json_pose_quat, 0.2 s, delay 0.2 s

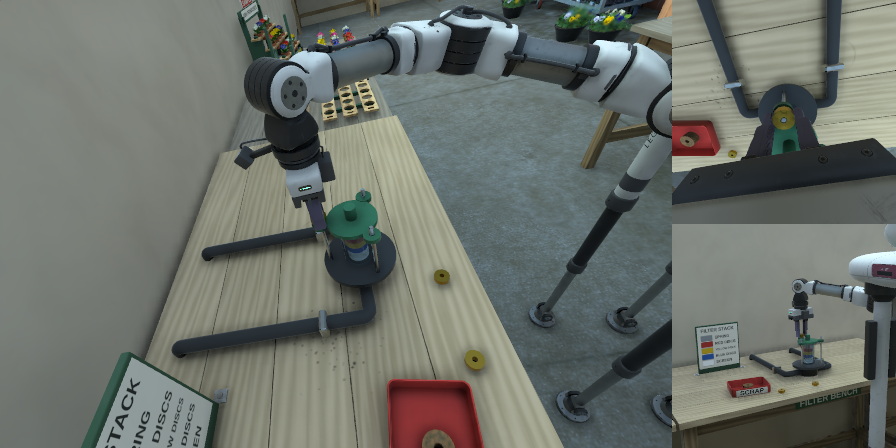R 824 161 178, 0 0 -100, 28 -96 0, 28. Base. Camera 673 526 534, 23 -68 -70, -97 -14 -19
{"arm": {"position": [0.824, 0.161, 0.178], "rotation": [0.000, 0.990, 0.142, 0.002], "gripper": 0.028}, "base": [0.000, 0.000, 0.000]}

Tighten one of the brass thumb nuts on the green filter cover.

{"arm": {"position": [0.826, 0.161, 0.177], "rotation": [-0.003, 0.956, -0.293, 0.003], "gripper": 0.000}}
